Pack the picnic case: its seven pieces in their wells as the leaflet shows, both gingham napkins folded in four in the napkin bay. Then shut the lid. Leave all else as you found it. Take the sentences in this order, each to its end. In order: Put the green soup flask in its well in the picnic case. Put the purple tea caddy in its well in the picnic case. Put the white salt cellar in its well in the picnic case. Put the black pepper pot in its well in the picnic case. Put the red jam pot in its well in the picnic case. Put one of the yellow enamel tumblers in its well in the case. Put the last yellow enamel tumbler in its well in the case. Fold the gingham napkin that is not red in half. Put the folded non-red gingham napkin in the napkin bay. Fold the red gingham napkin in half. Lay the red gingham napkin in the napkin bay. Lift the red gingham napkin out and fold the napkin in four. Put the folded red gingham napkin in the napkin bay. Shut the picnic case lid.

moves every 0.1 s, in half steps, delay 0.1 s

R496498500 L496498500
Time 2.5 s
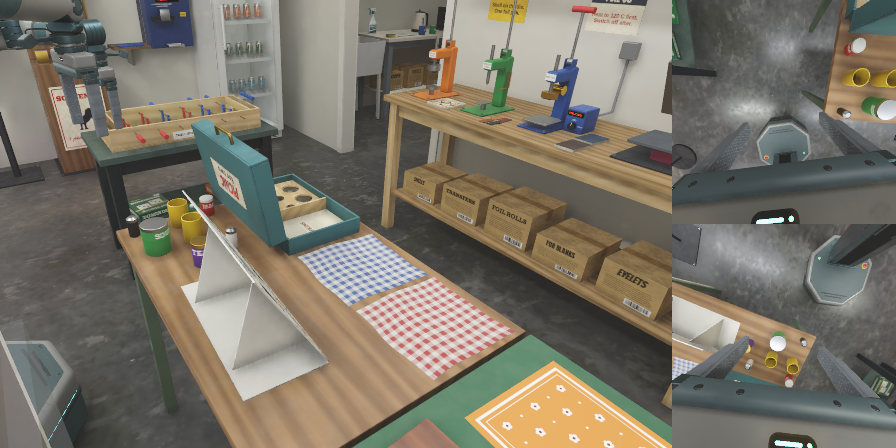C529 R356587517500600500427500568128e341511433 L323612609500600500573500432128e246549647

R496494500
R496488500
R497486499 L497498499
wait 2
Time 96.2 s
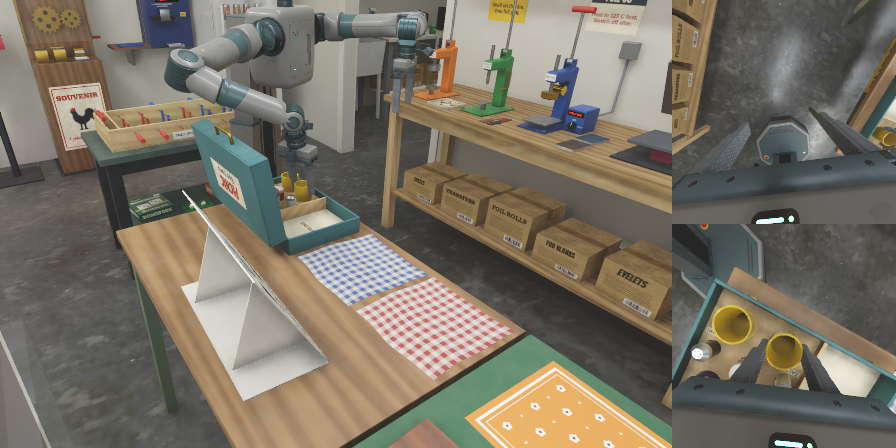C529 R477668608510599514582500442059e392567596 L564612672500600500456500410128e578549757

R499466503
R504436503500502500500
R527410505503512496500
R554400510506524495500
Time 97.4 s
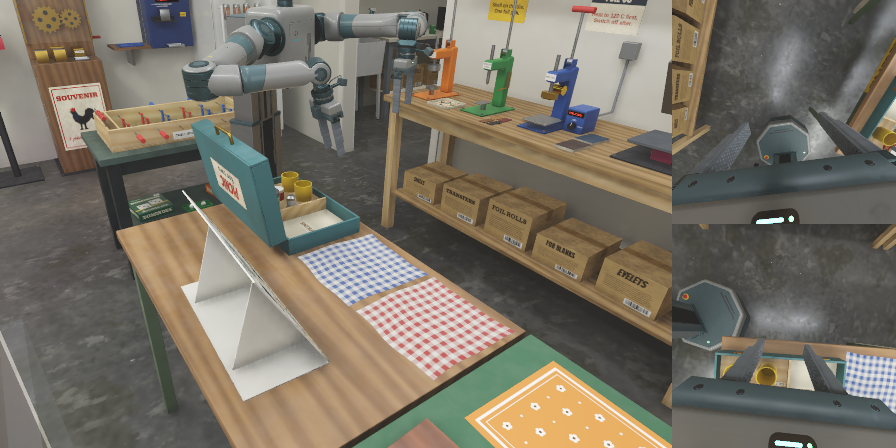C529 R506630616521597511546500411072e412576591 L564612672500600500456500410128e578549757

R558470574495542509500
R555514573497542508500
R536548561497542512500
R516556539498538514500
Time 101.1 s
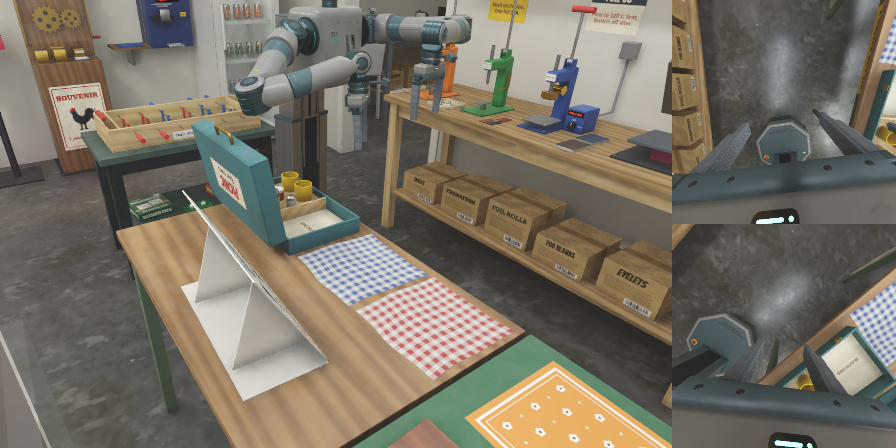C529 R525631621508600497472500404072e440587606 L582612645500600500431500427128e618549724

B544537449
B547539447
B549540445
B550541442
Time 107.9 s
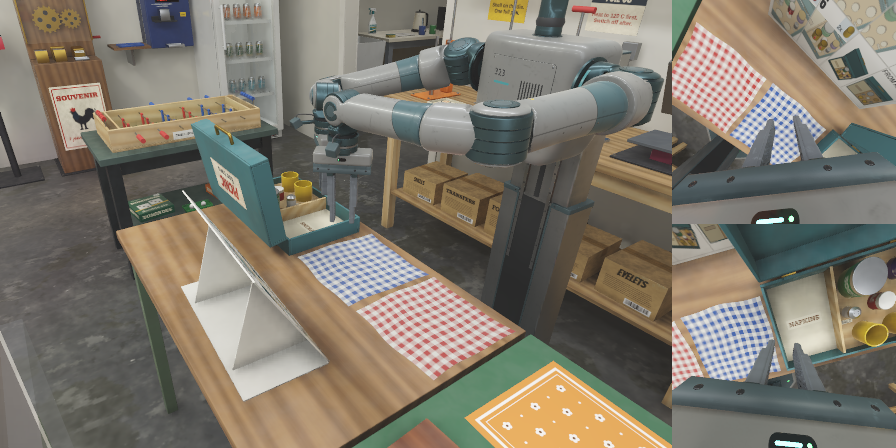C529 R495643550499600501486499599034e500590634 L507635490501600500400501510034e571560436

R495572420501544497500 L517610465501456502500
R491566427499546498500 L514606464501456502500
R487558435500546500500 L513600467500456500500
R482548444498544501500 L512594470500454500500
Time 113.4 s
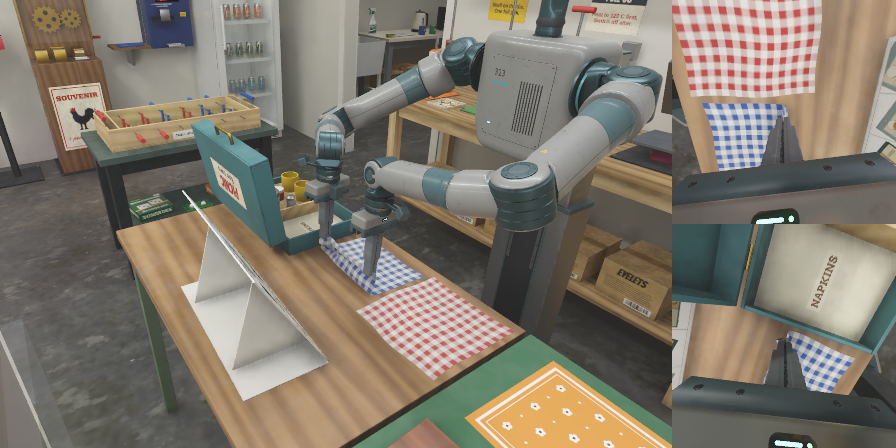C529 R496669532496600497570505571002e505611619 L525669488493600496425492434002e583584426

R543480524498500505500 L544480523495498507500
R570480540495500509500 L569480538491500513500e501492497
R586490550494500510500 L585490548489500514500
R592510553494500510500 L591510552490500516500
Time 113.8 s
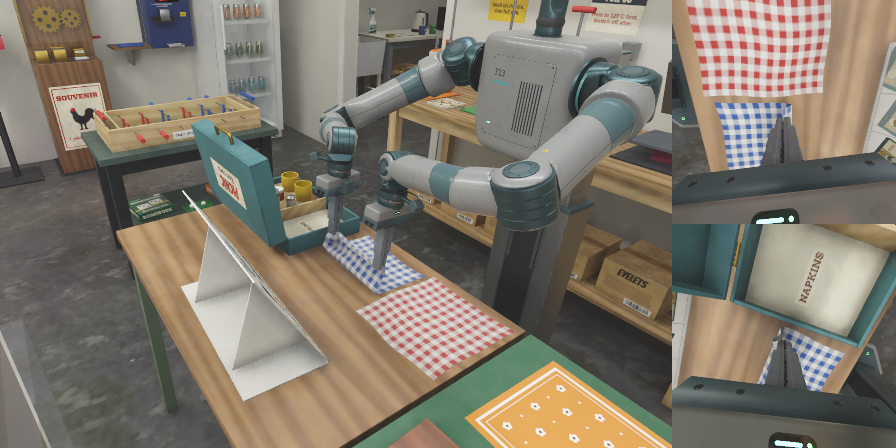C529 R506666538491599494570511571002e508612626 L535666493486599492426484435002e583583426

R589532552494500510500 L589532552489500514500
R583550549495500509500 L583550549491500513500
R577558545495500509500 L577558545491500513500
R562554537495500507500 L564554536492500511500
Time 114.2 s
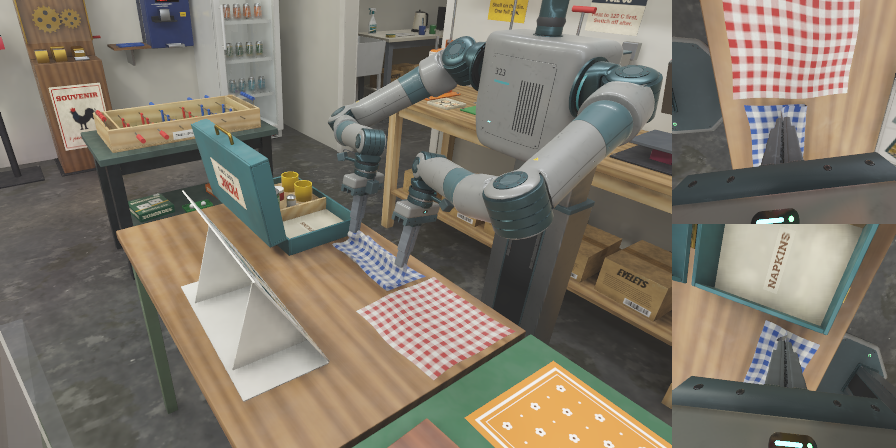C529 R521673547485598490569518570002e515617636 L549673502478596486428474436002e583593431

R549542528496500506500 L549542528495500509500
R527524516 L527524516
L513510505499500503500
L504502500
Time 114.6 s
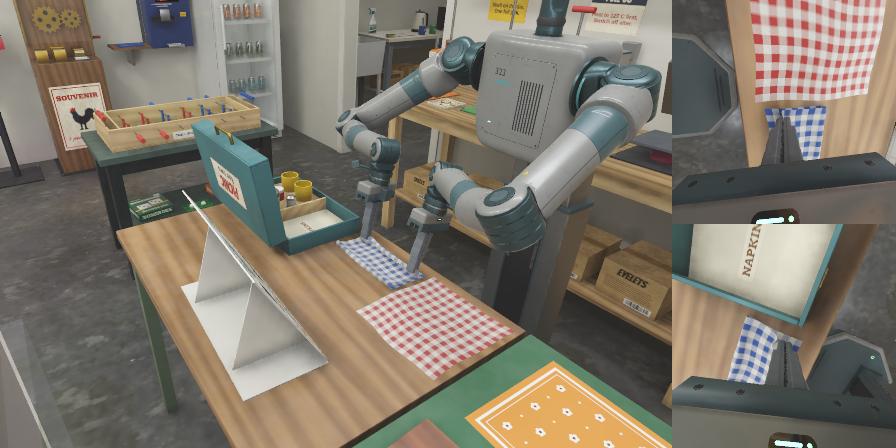C529 R527679551482598488568521570002e519620640 L555679506474595484429470436002e583599434

hold
hold
hold
hold
R504498500500500500540 L504498500500500500540
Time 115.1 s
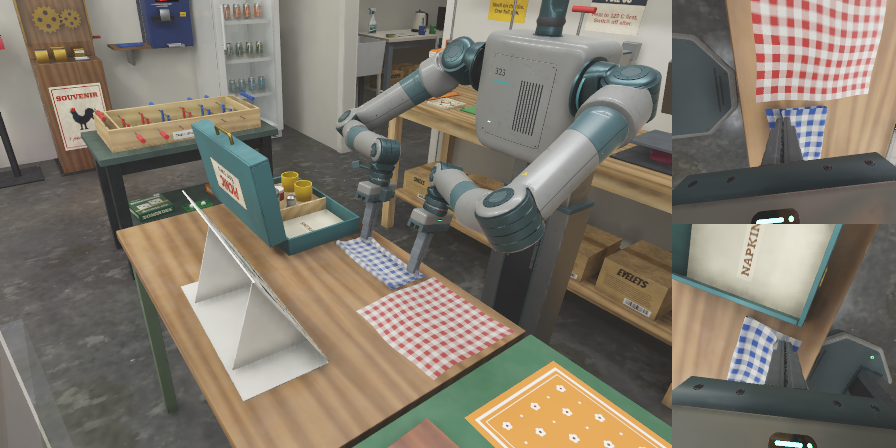C529 R527679551483598488568520570002e520620641 L555679506474595484429470436002e583600435

R505498502
R507498501 L507500501
R511496504 L511498504
R527488514503500496500e496496502 L527488516501500497500
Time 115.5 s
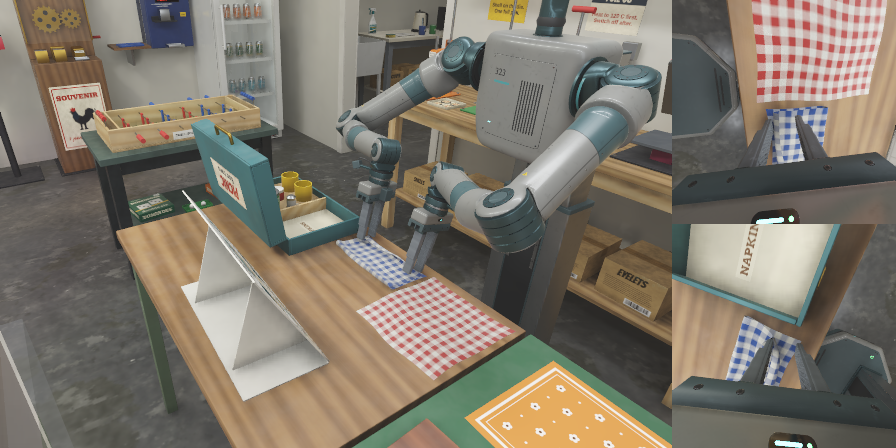C529 R527679551483598488568520570042e520620641 L556679506474595484429470436042e583600435

R544472523505500493500e493492499 L543472526503500492500
R545442516509496487500e475482481 L546446527510500484500
R535418499511490481500 L536428514516500477500
R515426462509476482500 L518446496518500478500
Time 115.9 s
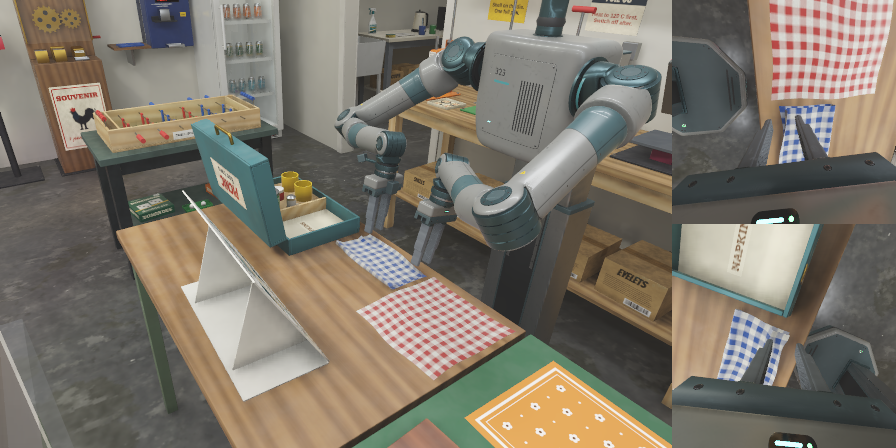C529 R534671554490599492568513572042e517618638 L563671511482598488427478435042e582597434

R504454429504464485500 L505480473519500480500
R495480407498458487500 L496508436515498486500e560474422
R494494399495456489500 L488514401
R493500401496456491500 L484514379507498497500
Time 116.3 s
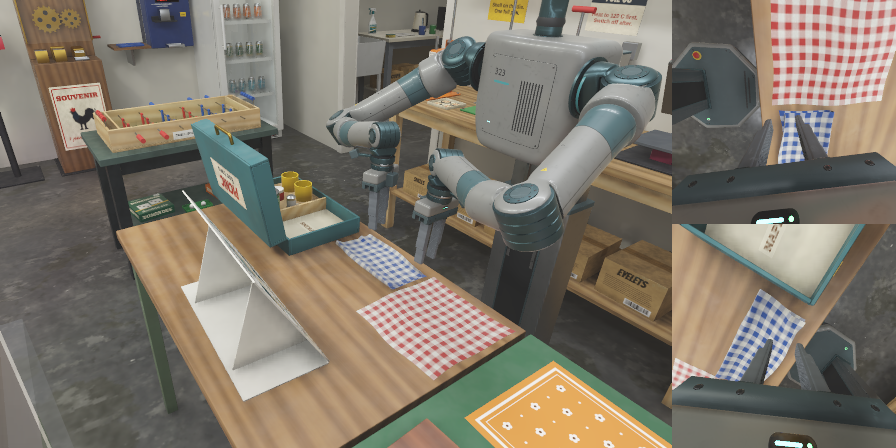C529 R534665542499600492553507584042e512617628 L563670504491600497426491434042e587594426

R494504403496456491500 L481514372
R494504410498456492500 L480516370504498498500
R496502422499456494500 L480514370
R501494455501456497500 L482510369502498499500
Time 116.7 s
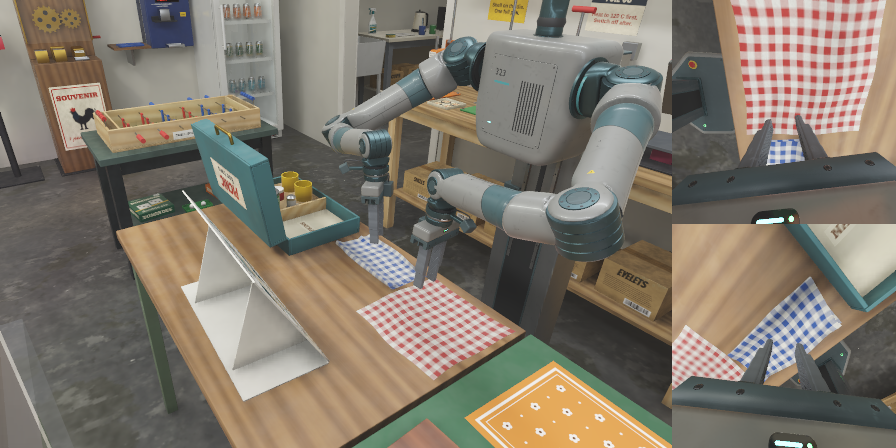C529 R532666525507599492528506596042e508617613 L559673481493600500426494433042e603588411

R506488490503456501500 L483504368503498496500e572464452
R506492513503456505500 L484498370e566460457
R503500516502456508500 L486492369500500496500
R498508510502456508500 L489486370500500496500
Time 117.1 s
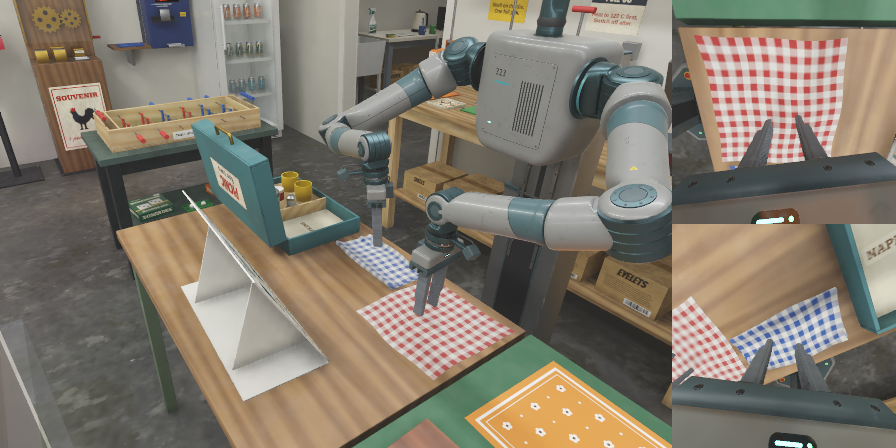C529 R533665522508600496501504600042e506615606 L556674458495600501427497432042e617582402

R496512502502456508500 L489482370499500494500
R495508494501454506500 L491478369499500494500
R497502493501454506500 L493478375499500494500
R497490495501456506500 L496488393497500495500
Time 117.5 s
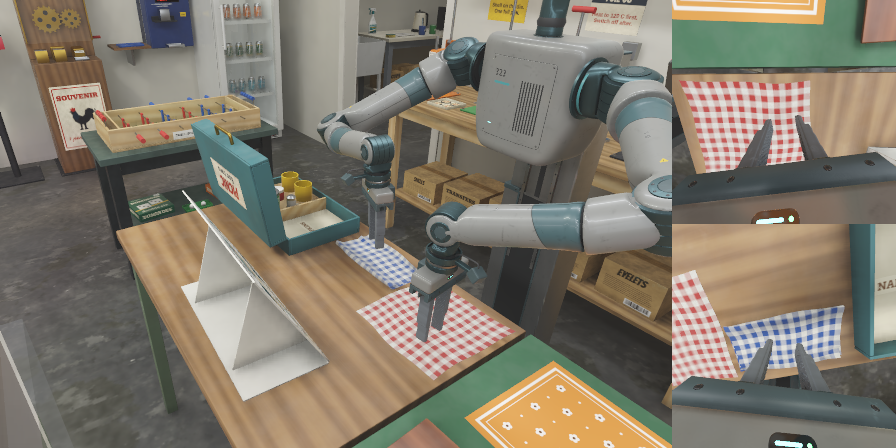C529 R532667522504600498473503596042e505613604 L554671434499600502426500432042e626576397

R501480497501458506500e484472481 L498500421497500495500
R502486499501464506500 L501506455
R504498503502472504500
R502504504501484502500
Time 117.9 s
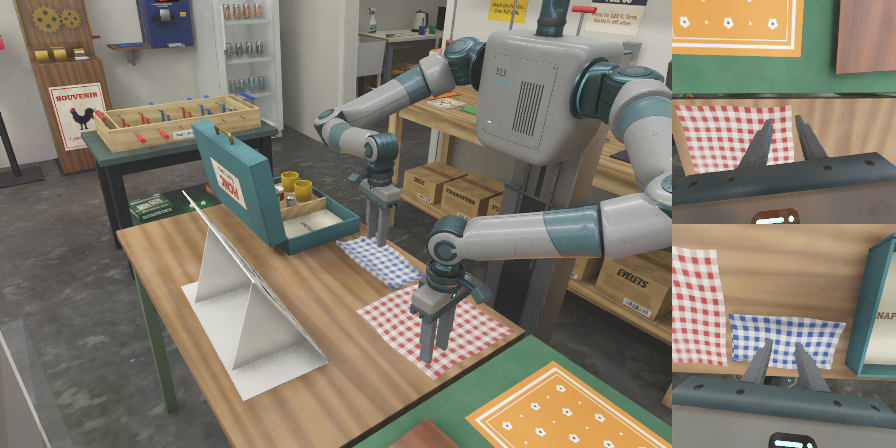C529 R532666522500600500449500586042e502609600 L553671420502600501426502432042e629575396

hold
hold
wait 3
R501500502 L499498503
R499500503 L500498504
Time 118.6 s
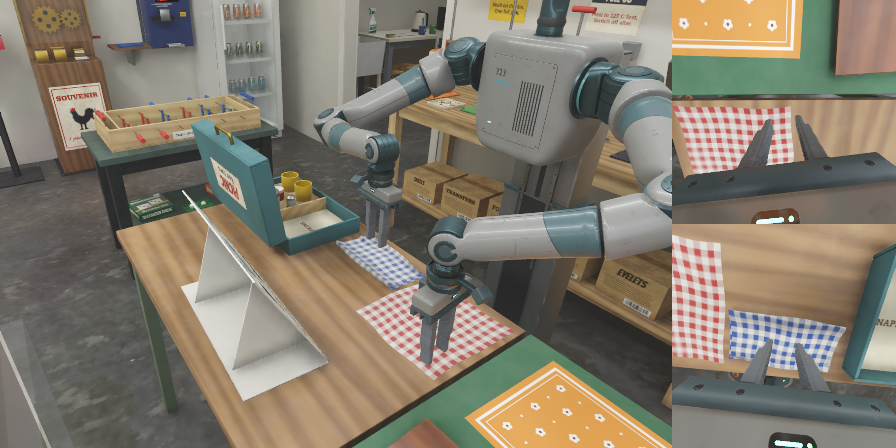C529 R532666522500600500446500584042e502609601 L553671420501600501427502432042e629575396

hold
hold
L501498502
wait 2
R511526508500502500524
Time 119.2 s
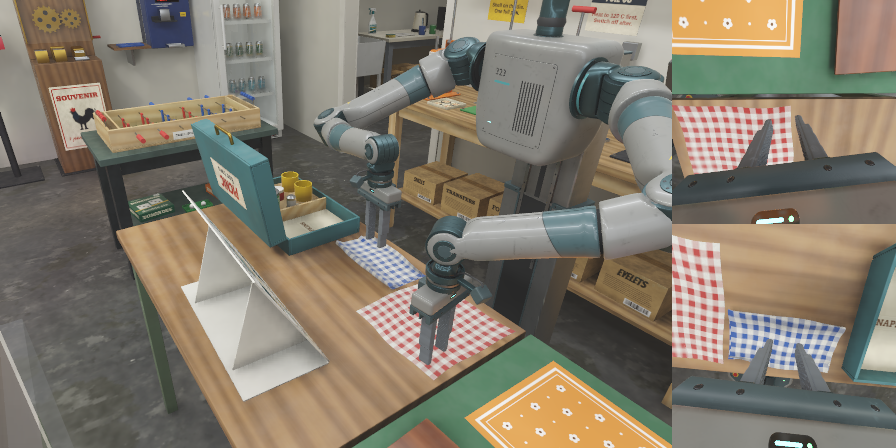C529 R531666522500600500446500584042e502609601 L553671421501600501427502432042e628575396

R518554514
R519574516
R512574512499502503500
R507562505
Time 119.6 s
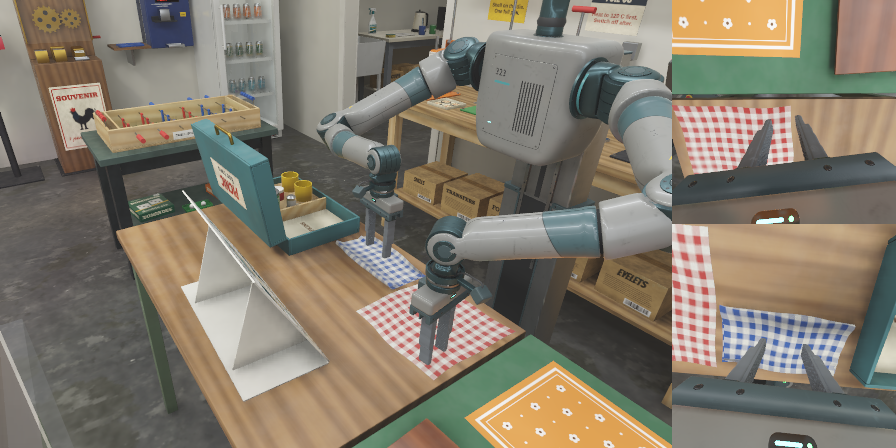C529 R534675524500600500447500585066e504613603 L553671421501600501427502432042e628575396

R504546503
R501524502
hold
hold
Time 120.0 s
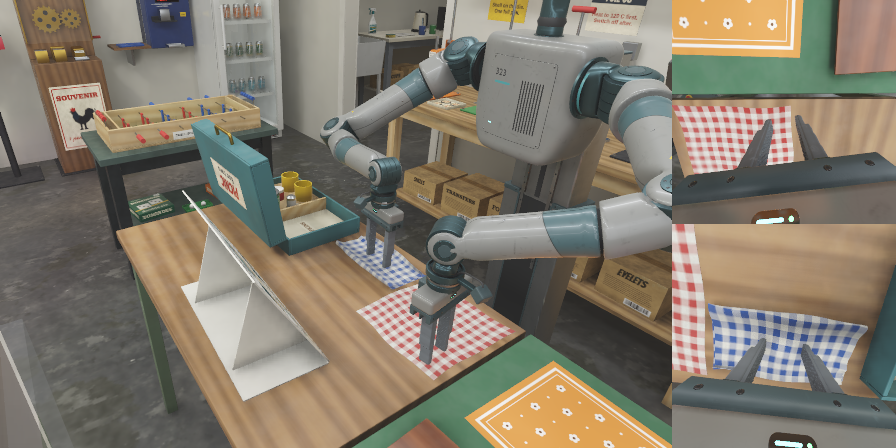C529 R534682524499600500447500585065e507617604 L553671421501600501427501432042e628575396

hold
R499510503500500500490
R498510501500500500490
R496510500500500500490
R496510500500500500490
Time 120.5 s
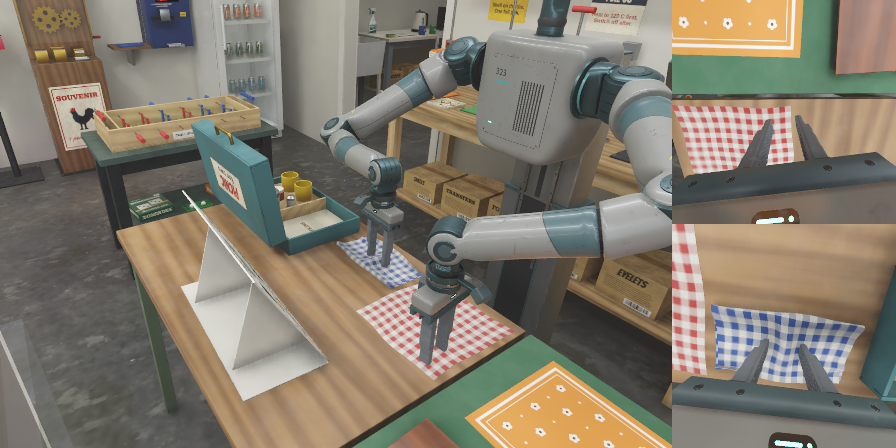C529 R534682524500600500447500585056e507617604 L553671421501600501427502432042e628575396

R496508500500500500490
R495508498500500500490
R496506500500500500490
R496504502500500500490
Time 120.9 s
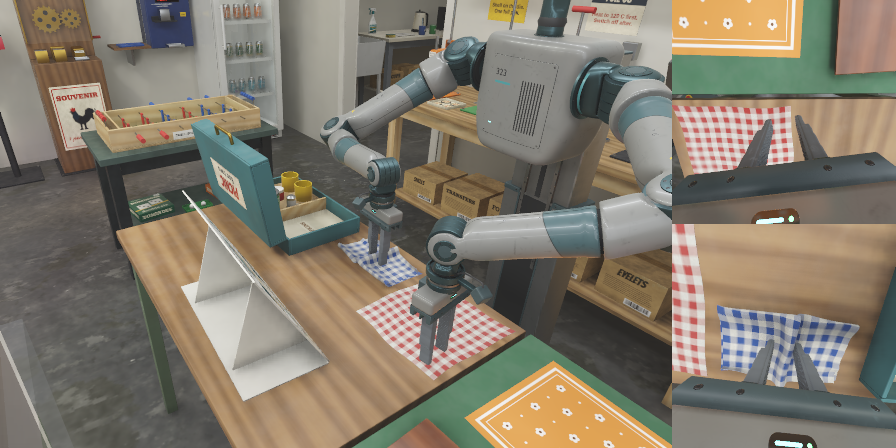C529 R533682523500600500447500585036e507616604 L553671421501600501427502432042e628575396

R499500503500500500490
R501494502500500500490
R504476503498500501491
R504456505498500501492
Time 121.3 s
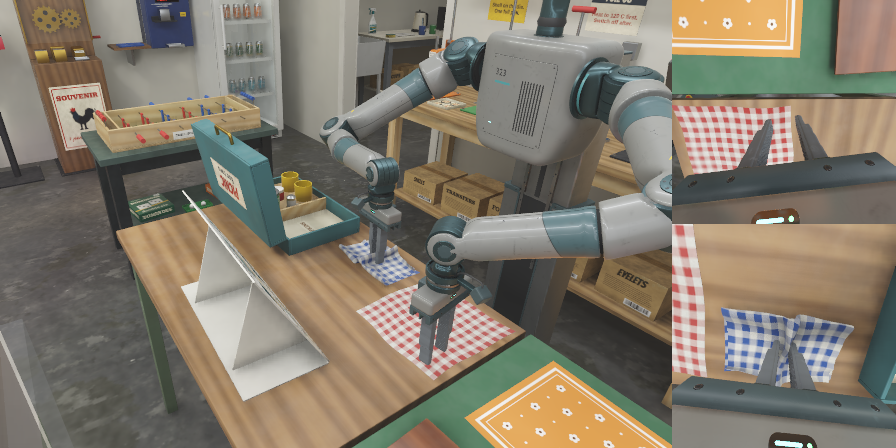C529 R533682523500600500447500585017e507616604 L553671421501600501427502432042e628575396

R505438506500500500495
R507428505
R506434504
R506448504 L501498502
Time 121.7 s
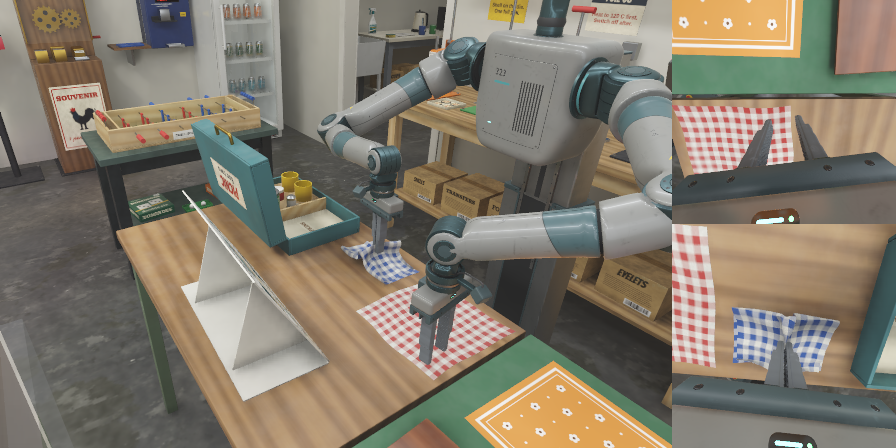C529 R534673524500600500447500585002e504613603 L553671421501600501427502432042e628575396

R504470503
hold
hold
hold
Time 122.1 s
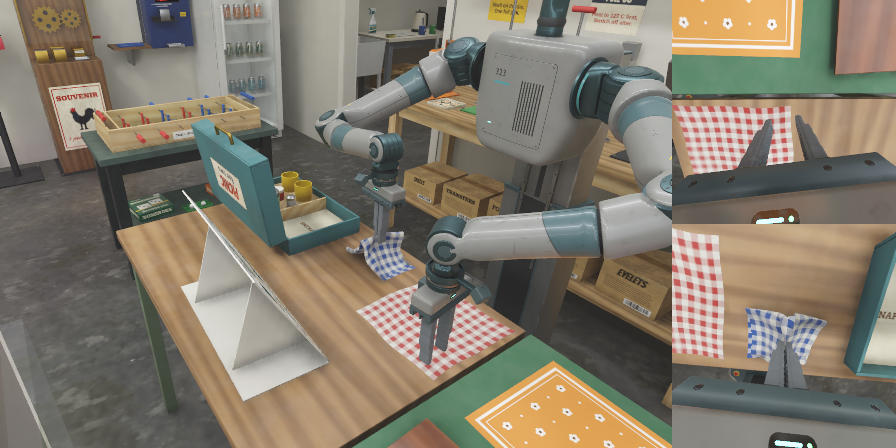C529 R534666524500600500447500585002e503610602 L553671421501600501427502432042e628575396

R501466502e483470493
R499432503e466434485
R492400506501492502500e452396483
R485394511504482503500e452384488
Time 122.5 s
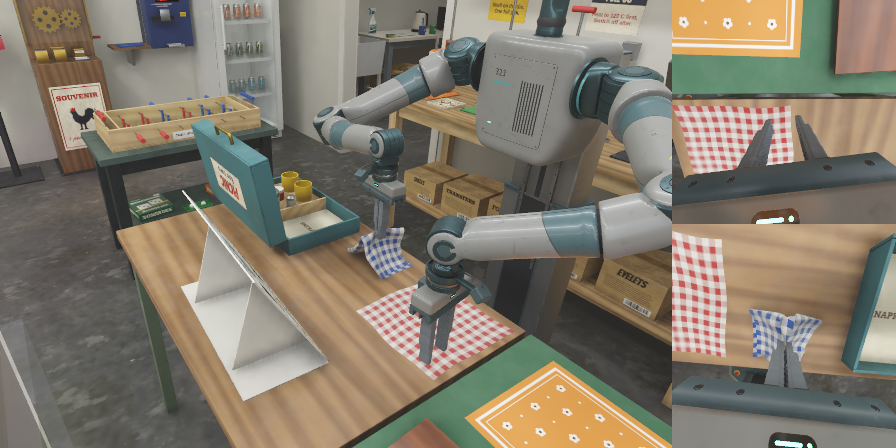C529 R534659524500600500447500585002e498601600 L553671421501600501427502432042e628575396

R472410520505468502500
R459434526506460504500
R448458531506456504500
R442472532505454506500
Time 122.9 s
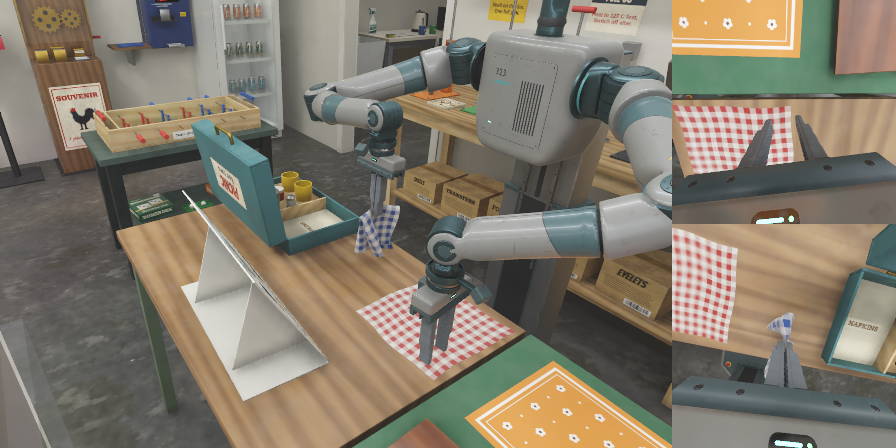C529 R530645527498600502434497575002e494588601 L553671421501600501427502432042e628575396

R440480533505454506500
R437482535505454506500
R435482536503454507500
R433480536503454507500
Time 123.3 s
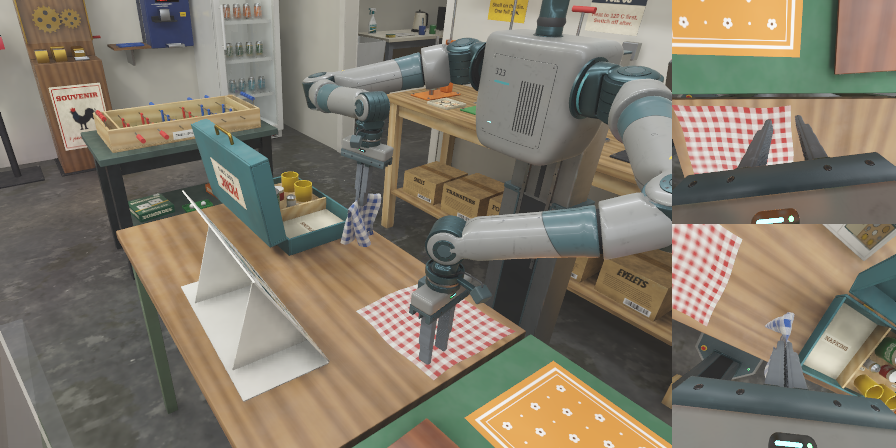C529 R519641532494600504416493554002e492582608 L553671421501600501427502432042e628575396

R430480538502454508500
R428480539502454508500
R427480537502454508500
R427478537503454510500
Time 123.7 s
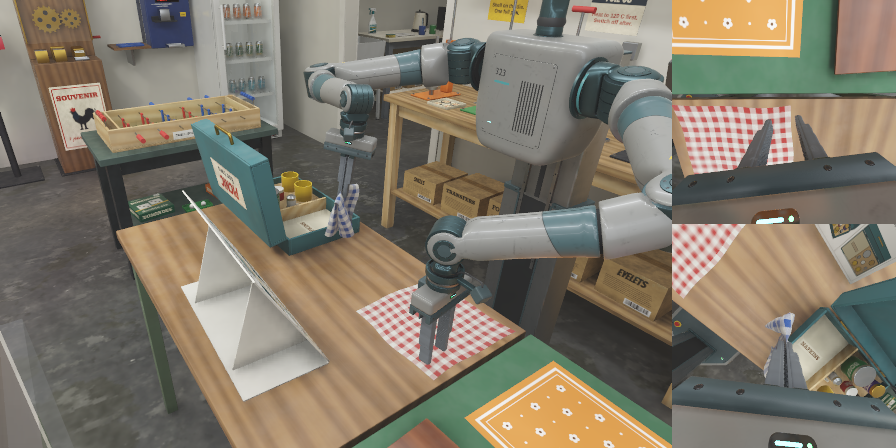C529 R506638539488599503405488528002e493577619 L553671421501600501427502432042e628575396

R429480536503454510500
R431480536500454509500
R432480535500452509500
R435480531499452507500
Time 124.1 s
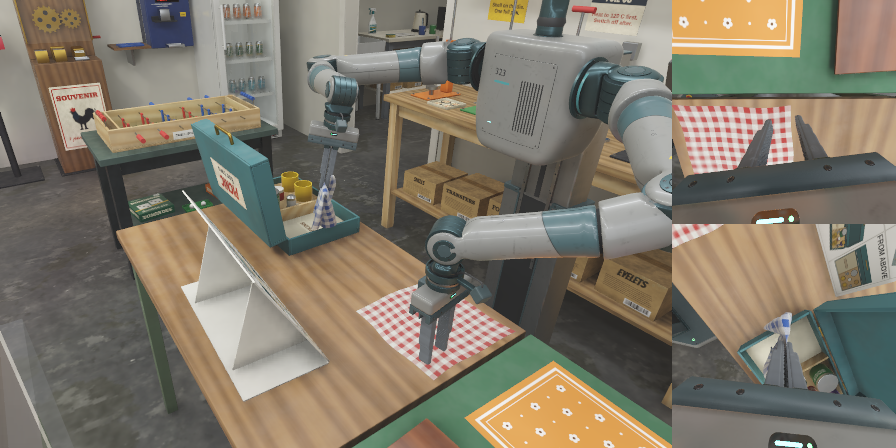C529 R493635545483599500401483500002e495572629 L553671421501600501427502432042e628575396

R437482530500454509500
R440486529497454508500
R444492527497454508500
R448502525497454508500
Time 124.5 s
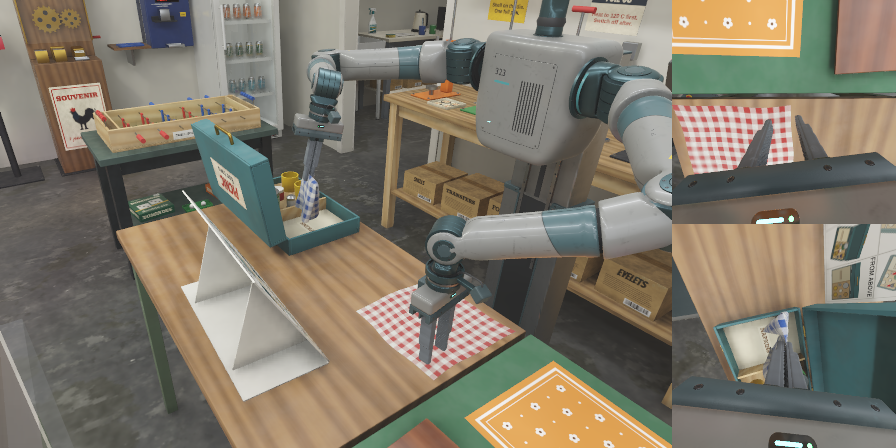C529 R482632550479598494407479472002e498569639 L553671421501600501427502432042e628575396

R457532521497458508500
R465564515495466509500
R478598504494478510500
R489616501492490511500
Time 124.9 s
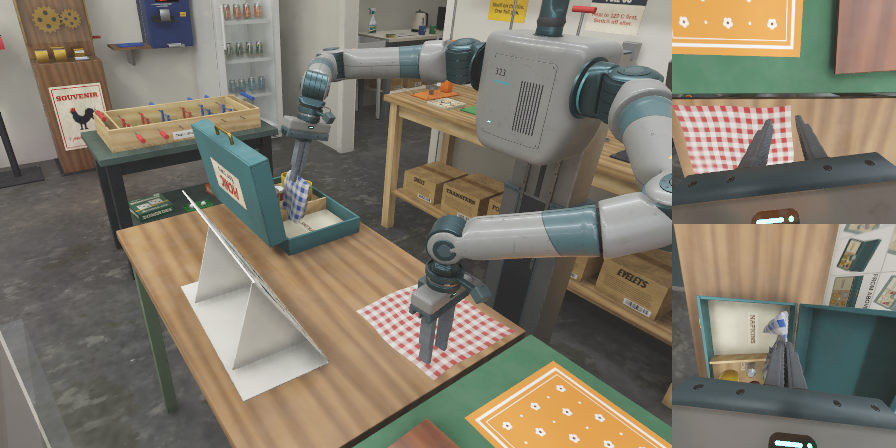C529 R473637554478597486418474449002e502571647 L553671421501600501427502432042e628575396

R516622510494496510500
R541614525495500509500
R567598543496500506500
R585584557497500504500
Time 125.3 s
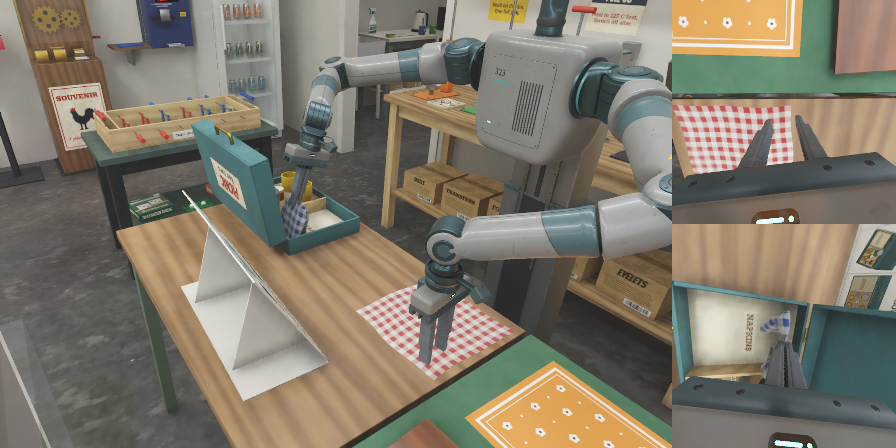C529 R474658556473595482422468446002e505579651 L553671421502600501427502432042e628575396

R596574565500500500500
R598566566502500495500
R588552558505500491500e525504533
R569536547506500490500
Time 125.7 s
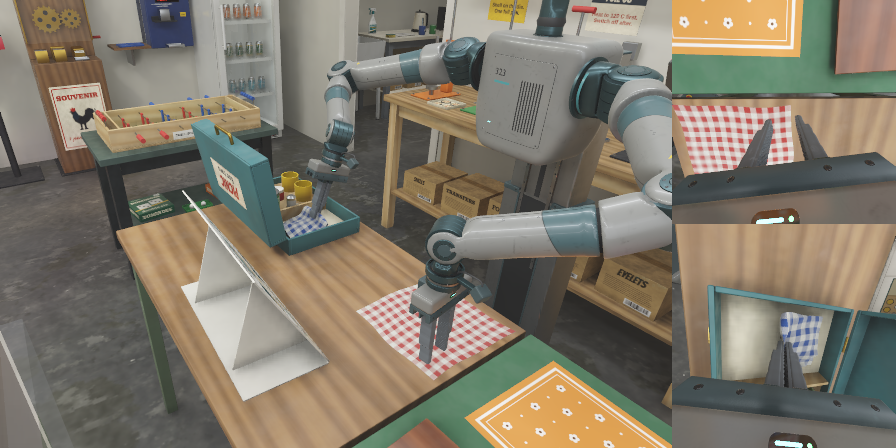C529 R489672566472594481422467447002e512584660 L553671421501600501427501432042e628575396

R542518528
R522506514
hold
hold
